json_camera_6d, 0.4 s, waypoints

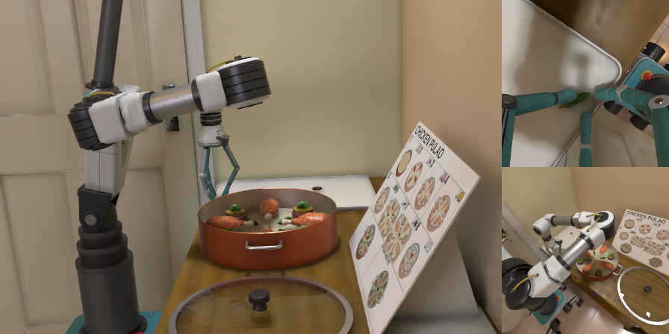R -96 78 1725, 6 97 25, -100 5 3, 26, tips 0 -19 199, 17 10 200, -17 10 200. Base. Camera 549, -7 -97 -25
{"arm": {"position": [-0.096, 0.078, 1.725], "rotation": [-0.019, 0.250, -0.968, -0.998, 0.054, 0.033], "gripper": 0.026, "thumb": [0.000, -0.019, 0.199], "index": [0.017, 0.010, 0.200], "middle": [-0.017, 0.010, 0.200]}, "base": [0.000, 0.000, 0.000]}

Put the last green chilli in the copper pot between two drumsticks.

{"arm": {"position": [-0.095, 0.103, 1.733], "rotation": [-0.061, 0.257, -0.964, -0.996, 0.044, 0.075], "gripper": 0.027, "thumb": [0.000, -0.019, 0.199], "index": [0.017, 0.009, 0.199], "middle": [-0.017, 0.010, 0.200]}, "base": [0.000, 0.000, 0.000]}
